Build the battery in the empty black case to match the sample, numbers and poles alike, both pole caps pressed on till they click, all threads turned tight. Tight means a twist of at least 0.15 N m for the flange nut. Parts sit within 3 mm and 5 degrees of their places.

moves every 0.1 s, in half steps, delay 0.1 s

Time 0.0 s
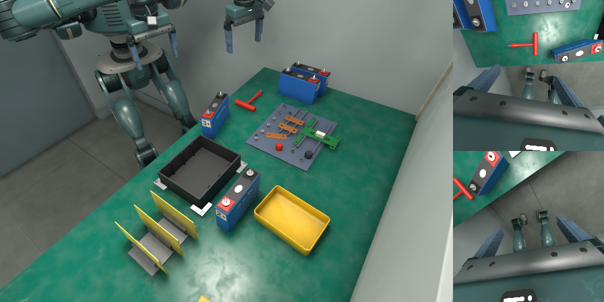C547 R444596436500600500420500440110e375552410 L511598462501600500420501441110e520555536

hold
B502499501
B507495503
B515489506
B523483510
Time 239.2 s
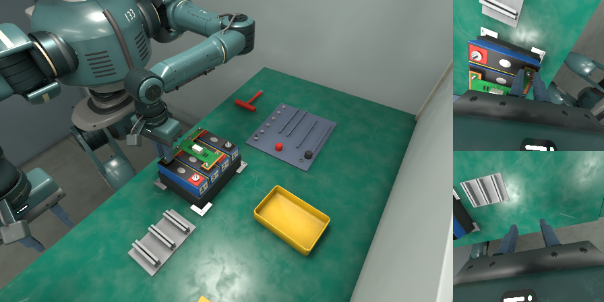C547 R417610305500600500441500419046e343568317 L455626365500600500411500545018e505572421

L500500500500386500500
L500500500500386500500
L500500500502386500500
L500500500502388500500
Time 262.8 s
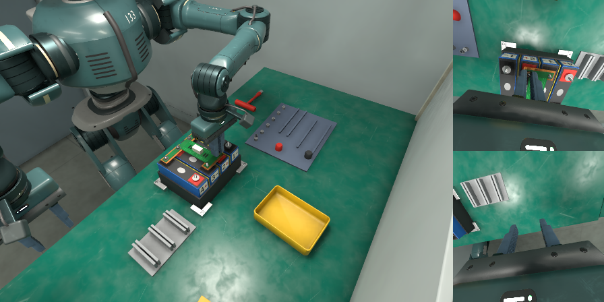C547 R417610305500600500441500419046e344569317 L489625367501600500425501434009e517573437

L502502500500612500500
L502502498500602500500
L502502498500564500500
hold
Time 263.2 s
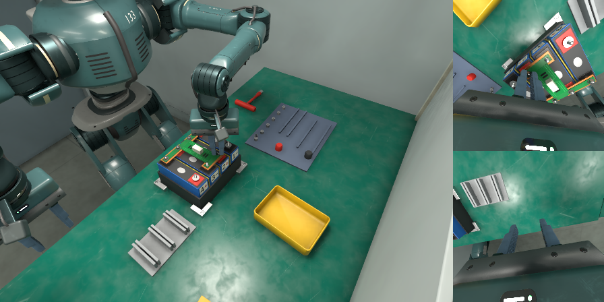C547 R417610305500600500441500419046e344569317 L489625367501600500401501510009e517574437

hold
L502502500498500500500
hold
hold
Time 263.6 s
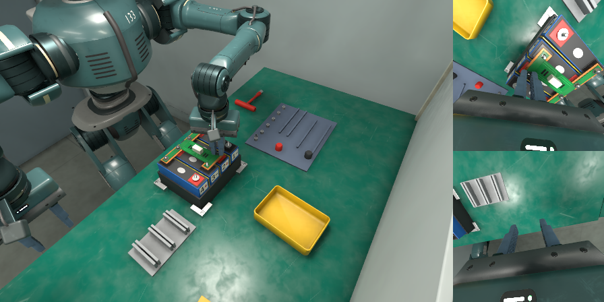C547 R417610305500600500441500419046e344569317 L489625367501600500402501520009e517574437

L502502498500498498510
L502502498500498498507
hold
L500500500
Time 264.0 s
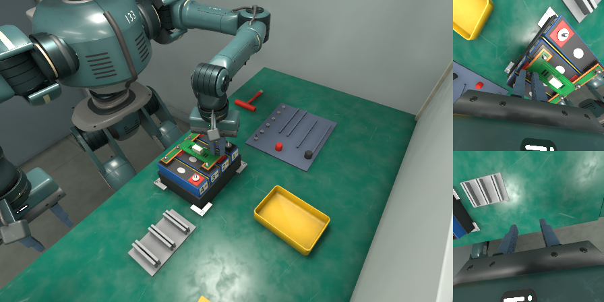C547 R417610305500600500441500419046e344569317 L490625367501600500402501520016e517574437

L498498500500492500500
L500498500500452500500e500492502
L500500500500408500500
L500500500500388500500
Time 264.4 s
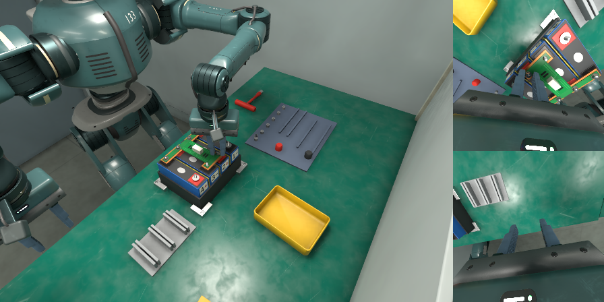C547 R417610305500600500441500419046e344569317 L489625367501600500400501504016e517573437

L500500500500388500500
L500500500500386500500
L500500500500386500500
L500500500500386500500
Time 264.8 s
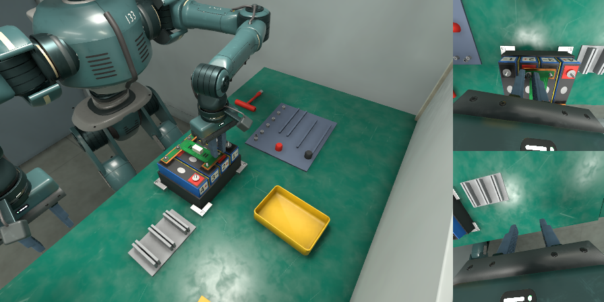C547 R417610305500600500441500419046e344569317 L489625367501600500432501427016e517573437

L500500500500386500500
L500500500500386500500
L500500500500386500500
L500500500500386500500
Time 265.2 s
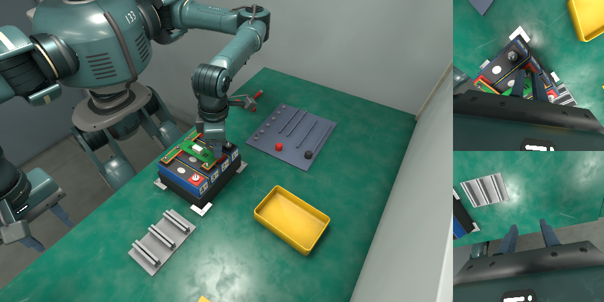C547 R417610305500600500441500419046e344569317 L489625367501600501512501401016e517573437

L500500500500386500500
L500500500500386500500
L500500500500386500500
L500500500500388500500e500492500
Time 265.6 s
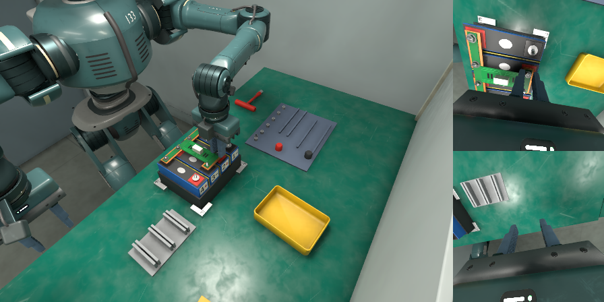C547 R417610305500600500441500419046e344569317 L489625367500600501584500446016e517573437

L500500500500386500500
L500498500500384498500
L500500500500386498500
L500500500500386500500
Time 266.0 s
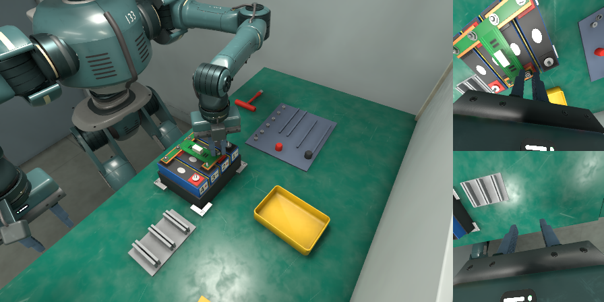C547 R417610305500600500441500419046e344569317 L489625367500600500596500529016e517572437

L500500500500388500500
L500500500500386500500
L500500500500386500500
L500500500500386500500
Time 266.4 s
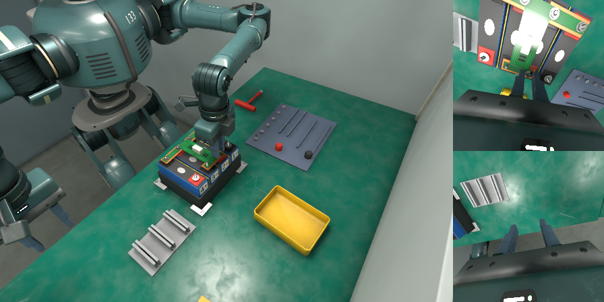C547 R417610305500600500441500419046e344569317 L489625367501600499539501592016e517572438

L500500500500394500500
L500500500500436500500
L500500500500478500484
hold
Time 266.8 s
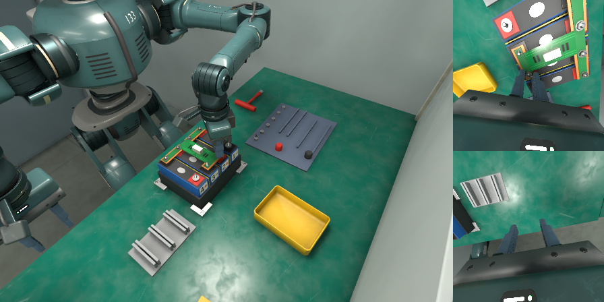C547 R417610305500600500441500419046e344569317 L490625367501600499469501595016e517571438

hold
hold
L500500500500508500500
L500500500500548500500
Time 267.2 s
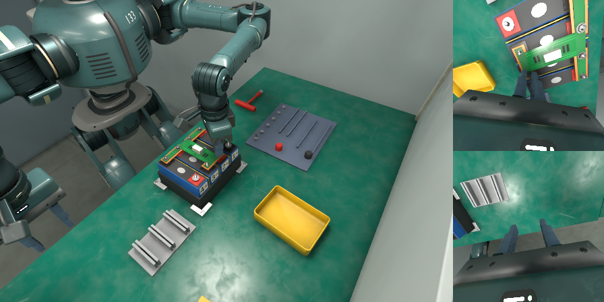C547 R417610305500600500441500419046e344569317 L489625367501600499468501595009e517571438

L500500500500592500500
L500500500500610500500
L500500500500612500500
L500500500500614500500
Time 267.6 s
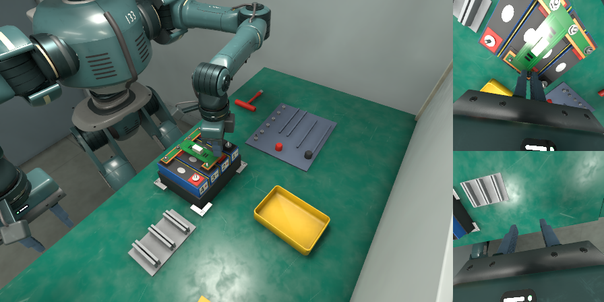C547 R417610305500600500441500419046e344569317 L489625367501600499525501597009e517572438

L500500500500614500500
L500500500500612500500
L500500500500614500500
L500502502500614500500
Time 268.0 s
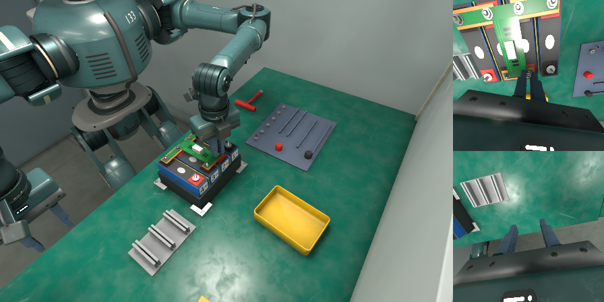C547 R417610305500600500441500419046e344569317 L489625367500600499585500553009e517573437

L500502502500614500500
L500502502500614500500
L502502502500612500500
L502502502500614500500
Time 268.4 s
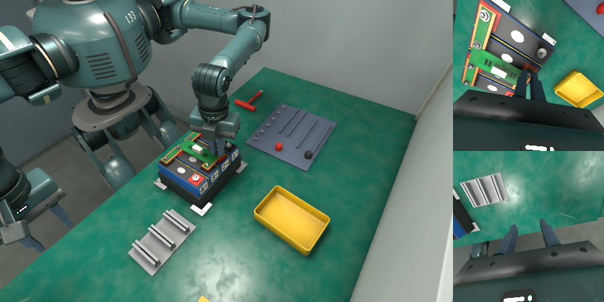C547 R417610305500600500441500419046e344569317 L489625367500600500591500459009e517573437

L502502502500612500500
L502502502502612500500e498494496
L502502500502614500500
L502502500500616500500
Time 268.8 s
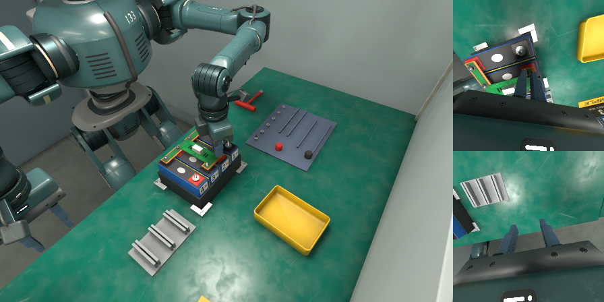C547 R417610305500600500441500419046e344569317 L489625367500600500538500407009e517573437

L504502500500614500500
L504502500500614500500
L504502500500614500500
L502502500498614500500
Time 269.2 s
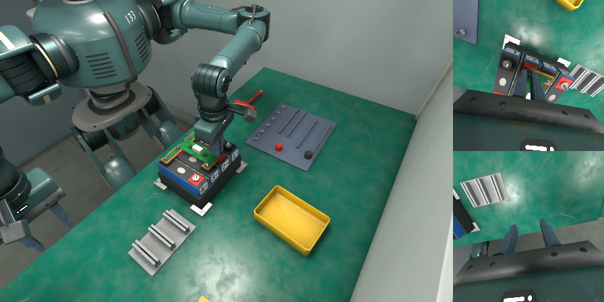C547 R417610305500600500441500419046e344569317 L489625367500600501444501417009e517573437

L502502498498612500500
L502502498500612498500
L502502498500606498500
L502502498500566500500
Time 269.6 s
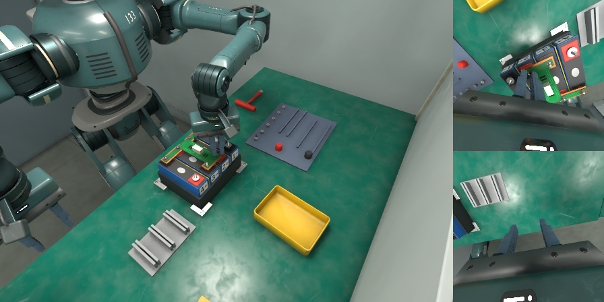C547 R417610305500600500441500419046e344569317 L489625367501600500402501479009e517573437

L502502498500522500500
hold
hold
L502502498498500500510
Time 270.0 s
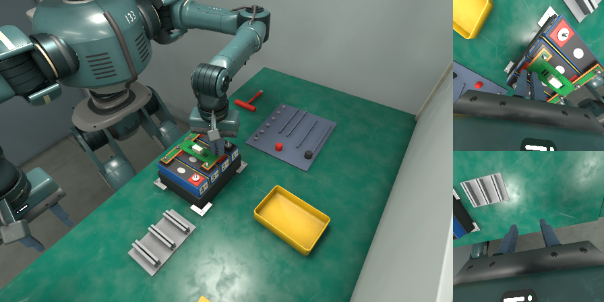C547 R417610305500600500441500419046e344569317 L489625367501600500402501519009e517573437

L502502498498500500507
hold
hold
L498500500500474500500
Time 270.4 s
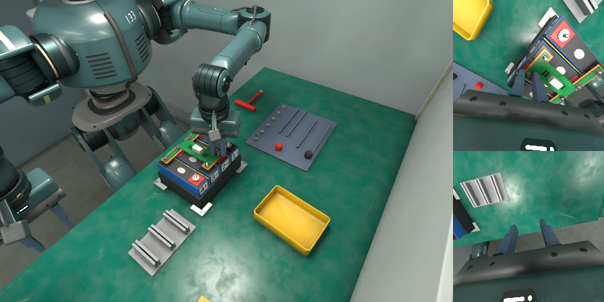C547 R417610305500600500441500419046e344569317 L490626367501600499402501520016e517574437

L498500500500426500500
L500500500502396500500
L500500500502386500500
L500500500500386500500
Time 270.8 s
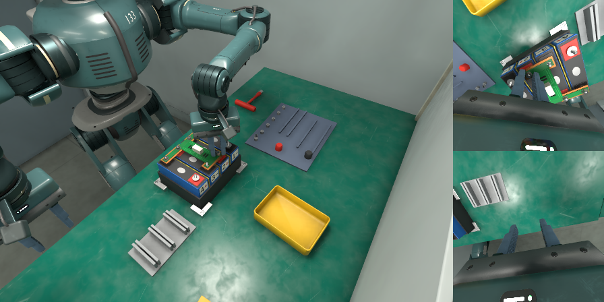C547 R417610305500600500441500419046e344569317 L490626367501600500404501473016e517574437

L500500500500386500500e500494500
L500500500500386500500
L500498500500386500500
L500500500500386500500
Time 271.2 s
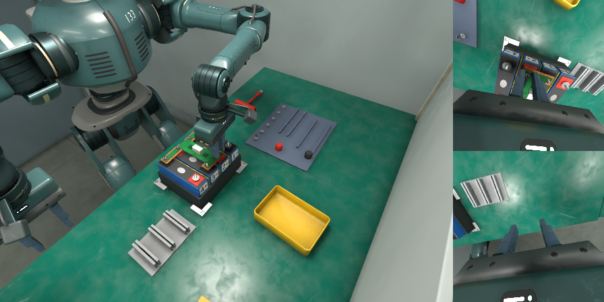C547 R417609305500600500441500419046e344568317 L489625367501600501459501409016e517573437

L500500500500388500500
L500500500500386500500
L500500500500386500500
L500500500500386500500
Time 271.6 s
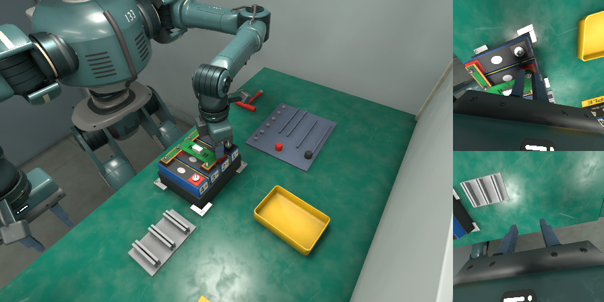C547 R417610305500600500441500419046e343569317 L489625367500600501533500406016e517573437

L500500500500386500500
L500500500500386500500
L500500500500388500500
Re502500500 L500500500500386500500e500492500
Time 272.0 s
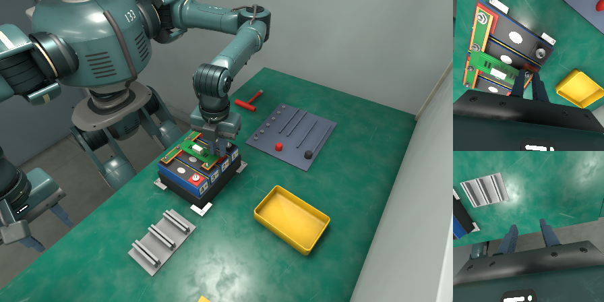C547 R417610305500600500441500419046e343569317 L489625367500600500594500465016e517573438

L500500500502386500500
L500500500502386500500
L500500500500386498500
L500500500500386498500
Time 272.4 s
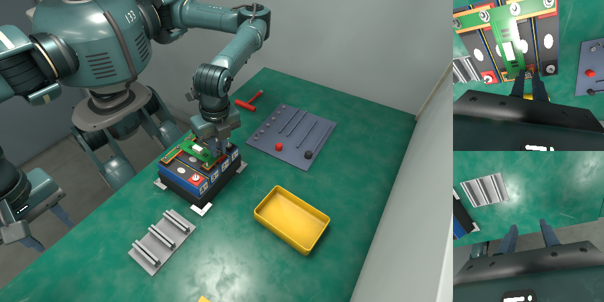C547 R417610305500600500441500419046e343569317 L489625367500600500581500559016e517572438

L500500500500386500500
L500500500500386500500
L500500500500388500500
L500500500500412500500
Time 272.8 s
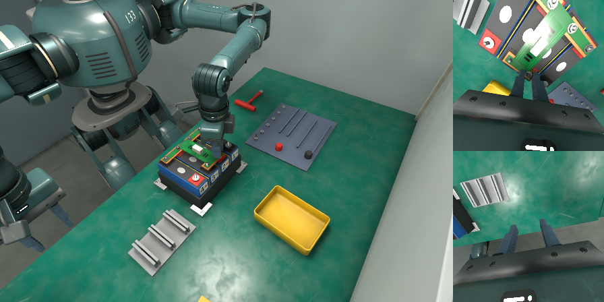C547 R417610305500600500441500419046e343569317 L489625367501600499507501600016e517572438

L500500500500460500500
L500500500500490500484
hold
hold
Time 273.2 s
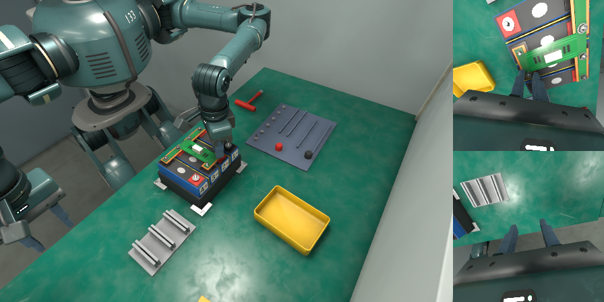C547 R417610305500600500441500419046e343569317 L489625367501600499467501595013e517572438

hold
L500500500500526500500
L500500500500572500500
L500500500500604500500
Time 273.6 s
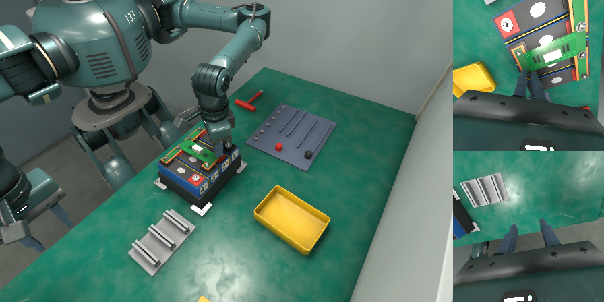C547 R417610305500600500441500419046e343569317 L489625367501600499470501595009e517572438

L500500500500614500500
L500500500500616500500
L500500500500614500500
L500500500500614500500
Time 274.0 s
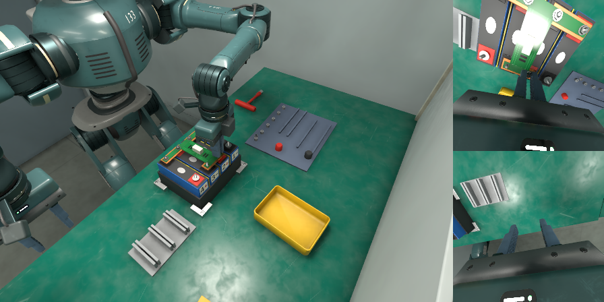C547 R417610305500600500441500419046e343569317 L489626367500600499555500584009e517573438

L500500500500616500500
L500500500500614500500
L500500500500614500500
L500500500500614500500
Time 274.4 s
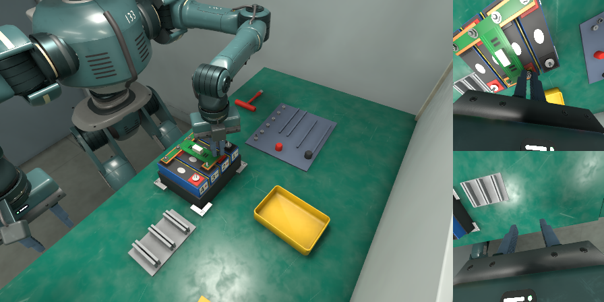C547 R417610305500600500441500419046e343569317 L489626367500600500599500512009e517573437

L502500502500614500500
L502500502500614500500
L502500500500614500500
L502500500500614500500
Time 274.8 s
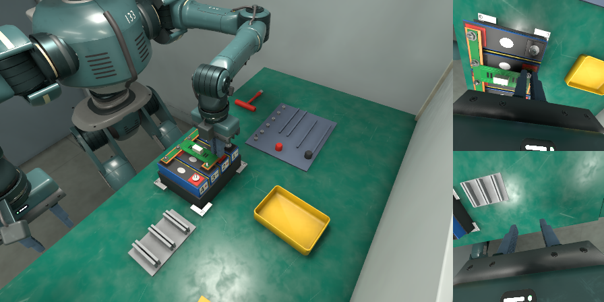C547 R417610305500600500441500419046e343569317 L489626367500600500573500431009e517573437

L502500500500614500500
L502500500500612500500
L502500500500614500500
L502500500500616500500
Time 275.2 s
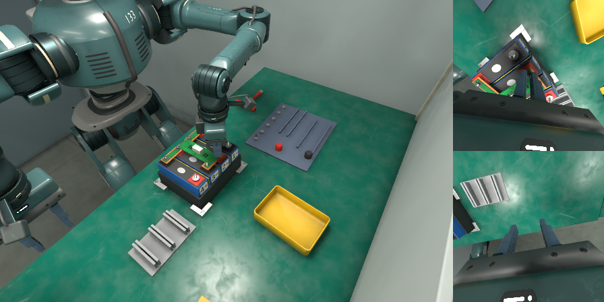C547 R417610305500600500441500419046e343569317 L489626367500600500506500400009e517574437

L502500500500616500500
L502500500500614500500
L502500500500614500500
L502500500500612500500
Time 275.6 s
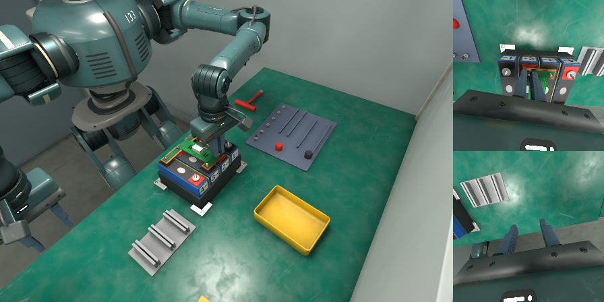C547 R417610305500600500441500419046e343569317 L489626367501600500419501441009e517574437

L502500498498614500500e500492502
L502500498498590500500
L502500498500542498500
hold
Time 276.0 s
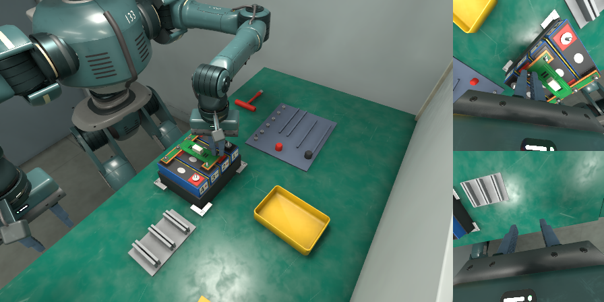C547 R417610305500600500441500419046e343569317 L489626367501600500401501510009e517573437

hold
L502500498498498500510
L502500498498498500507
L500500500
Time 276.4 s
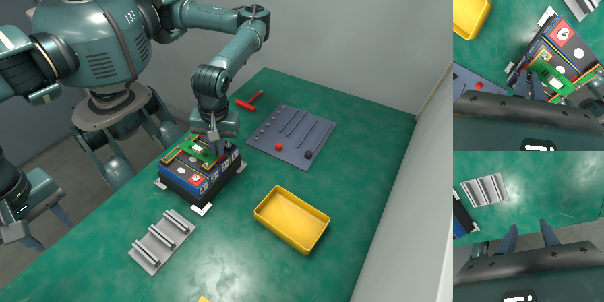C547 R417610305500600500441500419046e343569317 L489626367501600500402501520009e517573437

hold
L498500500500492500500
L500500500500452500500
L500500500500408500500
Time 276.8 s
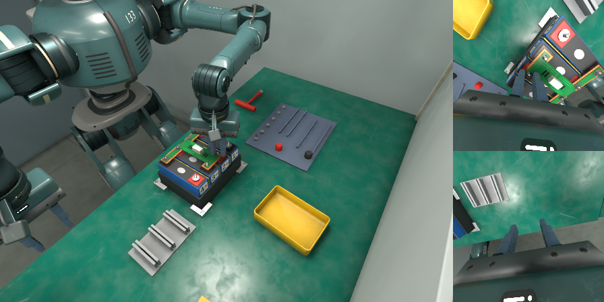C547 R417610305500600500441500419046e344569317 L490626367501600499402501517016e517573437

L500500500500390500500
L498500500500386500500
L500500500500384500500
L500500500500386500500
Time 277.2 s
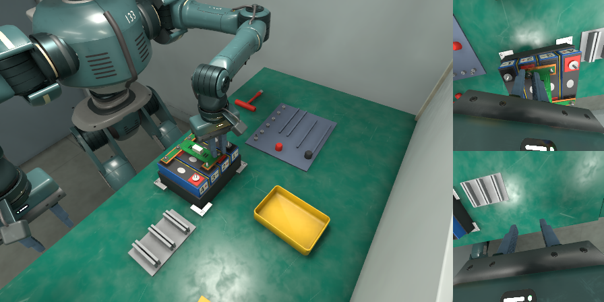C547 R417610305500600500441500419046e344569317 L490626367501600500412501453016e517573437

L500500500500388502500
L500500500500388502500
L500500500500386500500
L500500500500386500500
